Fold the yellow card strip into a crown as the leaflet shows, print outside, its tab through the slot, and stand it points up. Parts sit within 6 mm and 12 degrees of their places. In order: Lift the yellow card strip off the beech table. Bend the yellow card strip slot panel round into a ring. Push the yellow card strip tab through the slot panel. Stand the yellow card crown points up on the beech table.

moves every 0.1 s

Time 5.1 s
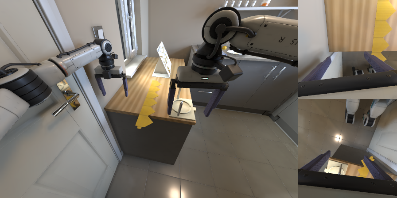C540 R539568316500600500400500506128e605512282 L451590373500600500600500494128e422532304

hold
R500498500 L500498500
R500491500e500491500 L500491500e500491500
R500483500e500483500 L500483500e500483500
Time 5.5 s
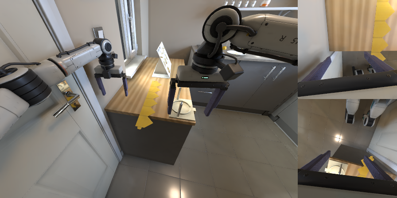C540 R539568316500600500400500506128e605513282 L451589373500600500600500494128e422533304

R500477500e500479500 L500477500e500479500
R500475500e499478500 L500476500e501478500
R500477500e499478500 L500477500e501478500
R500480500e500480500 L500479500e500479500
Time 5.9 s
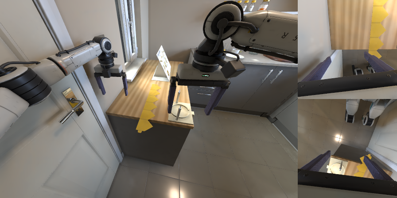C540 R539567316500600500400500506128e605513282 L451588373500600500600500494128e422532304

R500481500e500480500 L500480500e500480500
R500481500e500480500 L500481500e500481500
R500482500e500481500 L500482500e500481500
R500486500e501484500 L500487500e499484500
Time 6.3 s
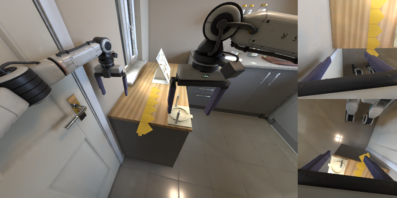C540 R539567316500600500400500506128e605512282 L451589373500600500600500494128e422532304

Re501491500 L500494500e498491501
hold
hold
hold
hold
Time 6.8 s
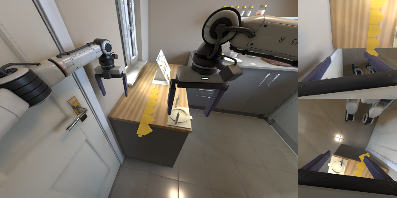C540 R539568316500600500400500506128e605512282 L451590373500600500600500494128e422532304

hold
B501500495
B504500487
B507500478
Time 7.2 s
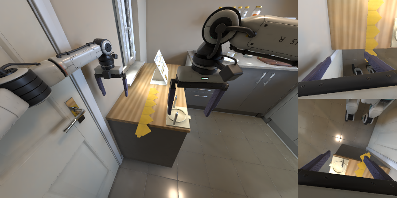C539 R539568316500600500400500506128e605512283 L451590373500600500600500494128e421532303

B510500470
R501500500 L501500501 B513499461
B516499453
L502500500 B518499447
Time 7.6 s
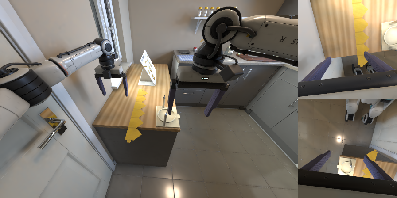C540 R539568316500600500400500506128e604512283 L451590373500600500600500494128e420532301

B519499441
L501500500 B521499435
B522499430
R501500500 L501500501 B524498426
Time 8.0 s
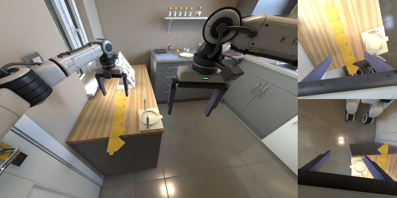C540 R539568316500600500400500506128e603512284 L451590373500600500600500494128e420532300

B525498423
R501500500 B525498421
B525498421
B526498421
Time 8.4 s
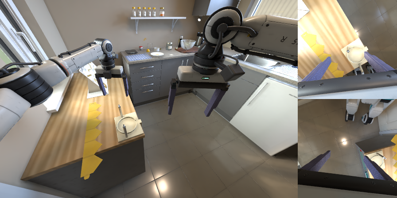C540 R539568316500600500400500506128e605512282 L451590373500600500600500494128e423532304

B525499423
B524499425
B523498428
B522498432
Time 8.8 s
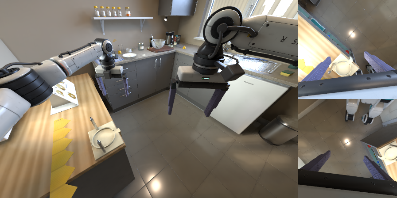C540 R539568316500600500400500506128e603512283 L451590373500600500600500494128e420532301

B520499438
B518499444
B516499451
B514500458
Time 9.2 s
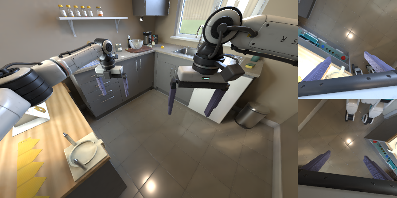C540 R539568316500600500400500506128e605512282 L451590373500600500600500494128e423532304

R499500500 L499500500 B511500466
B508500474
L499500499 B505500483
R499500500 L499500499 B503500492
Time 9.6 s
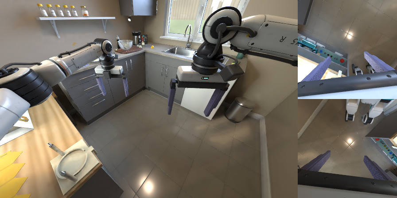C540 R539568316500600500400500506128e605512282 L451590373500600500600500494128e422532304

R499500500
hold
hold
hold
hold
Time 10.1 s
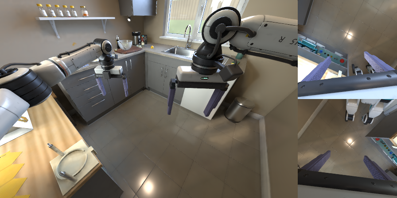C540 R539568316500600500400500506128e605512282 L451590373500600500600500494128e422532304

hold
R504499501501504502460 L494500493500502500464
R508498502502509504460 L487500485500505500500
R513497503502516508460 L477500474500511500500
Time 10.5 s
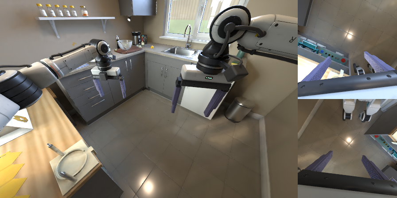C540 R541568317497600502401497513113e608513280 L448590370500600500600500490128e416532302

R516496504502523512460 L469500463500516500500
R516495504502526513460 L464500457499521500500
R515495504501527514469 L462500455499525499500
R514496504500527515500 L462500455498527499500e455500463
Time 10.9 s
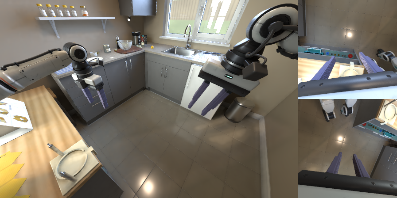C540 R548566319477597510419475553042e621518270 L431590349500600501590500456092e393535289

R513496504498527516500 L462500455498529500500
R512495504497526517500 L462500455499531500500
R511495504496525517500 L461500455499532500500
R511495503494525517500 L461500455499534500500
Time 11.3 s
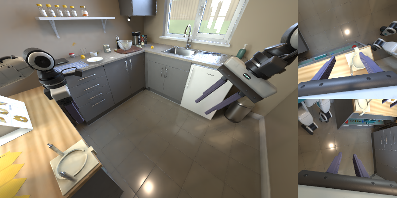C540 R553564321458589518455462581042e630524257 L414590329500600501559501419092e376536269

R511496503493524518500 L462500455499534500500
R511495503492523519500 L462500456499534500500
R511495504491522519500 L462500455499534500500
R510495504490522519500 L462500455499533500500
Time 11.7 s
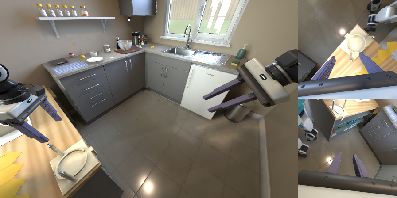C540 R558562322441577525498468595042e636529245 L397590309500600501510501401092e366535245

R510495503489521520500 L462500456499533501500
R511494503488519520500 L462500456499531501500e497499446
R512494504487518521500 L462500456499529500500e502502446
R511494503486518521500 L462501456499527500500
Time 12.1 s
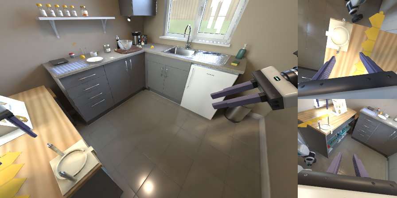C540 R563559324428562531533492594042e639532235 L380590289500600501465501406092e365534219

R511494503485517521500 L462503456499525500500
R512494503485515522500 L463509457500522500500
R512494503484513523500 L464516459500519501500
R513494503483512523500 L468528464499512501500e514502466
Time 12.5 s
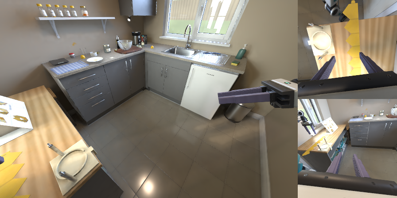C540 R568556325417543536550529581042e640535228 L364596271500600501438501422092e371534198

R513494503483511522500 L474540470499505501500e512505475
R514493503482510523500e500501493 L482548480e508504485
R514493503481509523500 L489553488e502503494
R516493503481507523500e500501499 L495556495e498504503
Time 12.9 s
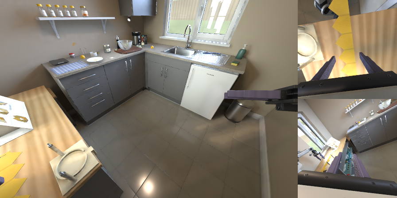C540 R575553326411523539544567560042e640535225 L357618262500600500436500423092e374535191

R517493503481505524500e500502501 L498554498e496506508
R519492504482504523500e500501503 L500543500e494505509
R519493503483503521500e500501505 L500532500e496504508
R516494503488501515500 L500519501
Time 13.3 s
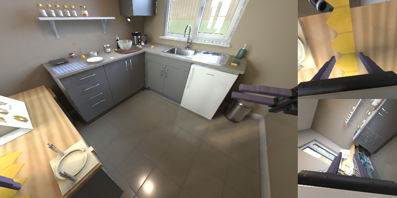C540 R583550328408504540519591536042e640536226 L357636262500600499436499423092e372538195

R511496502492500509500 L500509500
R505498501496500505500 L500503500
L500501500
hold
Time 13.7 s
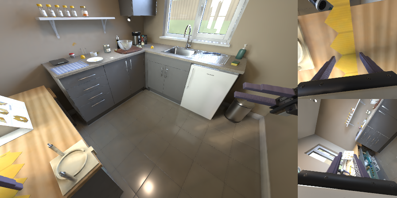C540 R585549328408500540513594531042e640537228 L357638262500600500436500423092e372538196

hold
hold
L500502499
L501504499
L501506499
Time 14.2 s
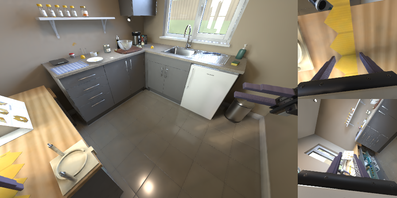C540 R585549328408500540513594531042e640537228 L357639262500600500436500423092e372538196

L500506499
L500505498
L501505498
L501505499
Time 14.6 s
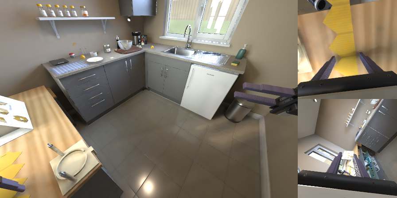C540 R585549328408500540514594531042e640537227 L358641261500600500436500423092e372538197

L500505500
L500506500
L500506500
L500500500
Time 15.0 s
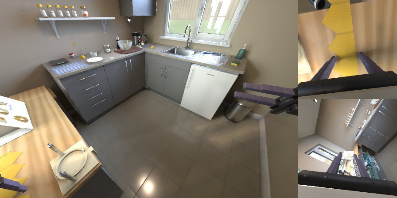C540 R585549328408500540513594531042e639537228 L357643261500600500436500423092e371539198

hold
hold
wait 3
L500500500500500500497
hold
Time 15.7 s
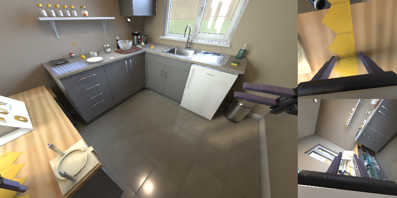C540 R585549328408500540514594531042e640537227 L358643261500600500436500423092e371538197

hold
hold
L500500500500500500497
hold
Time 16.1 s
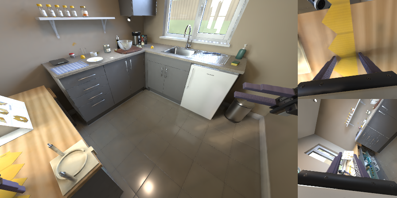C540 R585549328408500540514594531042e640537227 L358643261500600500436500423086e371538197

L500500500500500500497
hold
L500500500500500500497
hold
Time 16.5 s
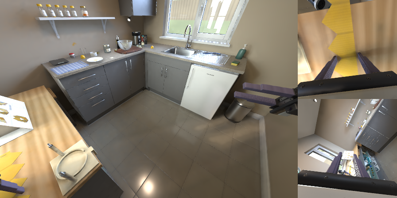C540 R585549328408500540514594531042e640537227 L358643261500600500436500423080e371538197

L500500500500500500497
hold
L500500500500500500497
hold
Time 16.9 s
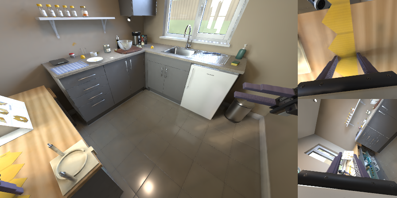C540 R585549328408500540514594531042e640537227 L358643261500600500436500423074e371538197

L500500500500500500497
hold
L500500500500500500497
hold
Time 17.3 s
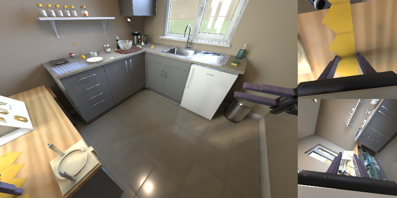C540 R585549328408500540514594531042e640537227 L358643261500600500436500423068e371538197

L500500500500500500497
hold
L500500500500500500497
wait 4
L500498500
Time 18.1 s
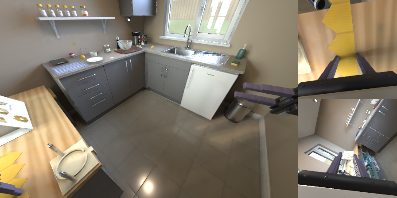C540 R585549328408500540514594531042e640537227 L358643261500600500436500423066e371538197

L500494500
L500489500
L500485500
L500486500
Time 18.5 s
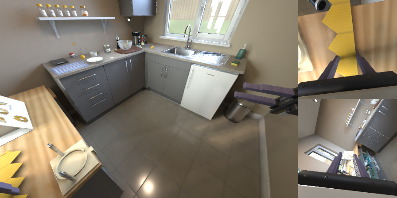C540 R585549328408500540513594531042e640537227 L357638261500600500436500423066e372537196

L500490500
L500494500
hold
hold
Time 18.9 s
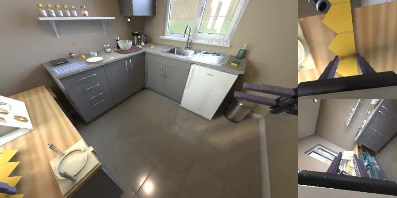C540 R585549328408500540513594531042e640537227 L358635261500600500436500423066e372537195

L500495502
L500487505
L500475508e501502498
L500464511
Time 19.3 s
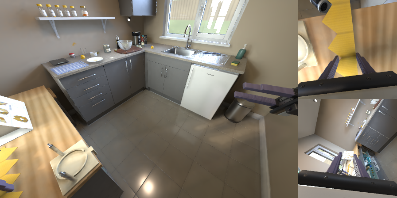C540 R585549328408500540514594531042e640537227 L358629263500600500436500423066e373537194

L501455515
L501451517
L501449518e494499510
L501448517e493502513
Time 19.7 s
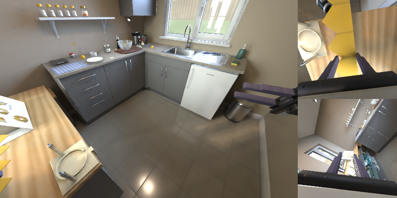C540 R585549328408500540513594531042e640537227 L358608270499600500436500423066e372535196

L502448518
L504449519500499499500
L512452520500496499500
L522458521501493500500e494487523
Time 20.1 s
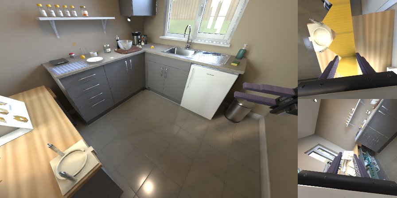C540 R585549328408500540514594531042e640537227 L360585279500600501438501422066e368534205

L535470522501489500500e495484520
L546481521502486499500e495494523
L550486521502483499500
L551488521503481498500
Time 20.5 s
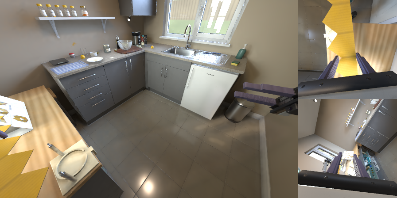C540 R585549328408500540513594531042e640537227 L376575287500600503452503412066e366531216

L551489520503480498500
L551489520503479498500
L551489521503478497500
L551489521504477496500
